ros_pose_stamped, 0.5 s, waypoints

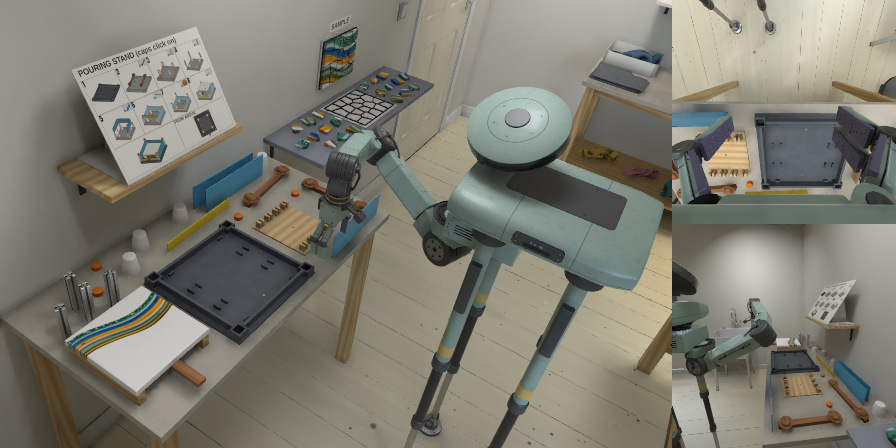R 469 257 1064, 0 1 -100, 0 100 1, 117. Base. Camera -93 1327 2085, 36 -70 -62, -84 -54 11
pose: {position: {x: 0.4694, y: 0.2573, z: 1.0640}, orientation: {x: 0.000, y: 1.000, z: 0.003, w: 0.000}}
gripper: {position: 0.1173}
base: {forward: 0.0000, left: 0.0000, turn_left: 0.000}

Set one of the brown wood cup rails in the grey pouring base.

pose: {position: {x: 0.5179, y: 0.1689, z: 1.0284}, orientation: {x: 0.000, y: 1.000, z: 0.003, w: 0.001}}
gripper: {position: 0.0583}
base: {forward: 0.0000, left: -0.0001, turn_left: 0.000}
